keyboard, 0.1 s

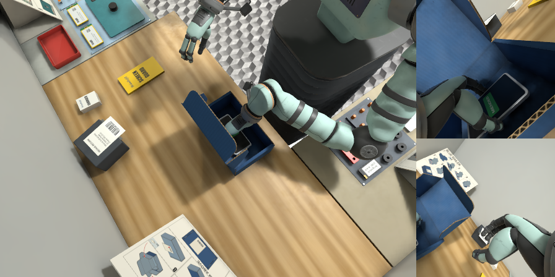R -65 590 439, -20 95 -23, -62 -30 -73, 30, tips 12 18 105, 18 61 105, 4 61 105. L 38 818 291, -1 100 -1, 82 2 57, 61, tips 12 -3 105, 18 -76 106, 4 -77 105. Base. Camera 841, -5 95 32, 100 5 0

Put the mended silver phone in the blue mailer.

L> f2 x15
